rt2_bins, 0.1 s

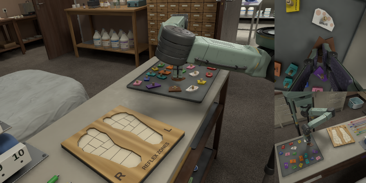R 589 -133 85, 1 -1 -100, -17 98 -1, 10. Base. Camera 313 778 503, 43 -77 -47, -89 -46 -7

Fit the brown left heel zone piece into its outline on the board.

0 126 149 129 128 128 150 254 128 128 128
